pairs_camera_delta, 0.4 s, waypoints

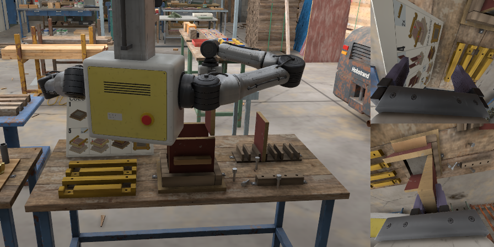R 102 -139 1619, -1 96 28, 100 -2 10, 18. L -270 -128 1829, 12 92 37, 11 35 -93, 94. Camera 826, 2 -93 -36

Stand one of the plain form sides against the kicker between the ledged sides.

R: position x=+1 y=+11 z=-2 rotation rx=+2.4 ry=-0.1 rz=+0.3 grip=-18 | L: position x=+0 y=+0 z=+0
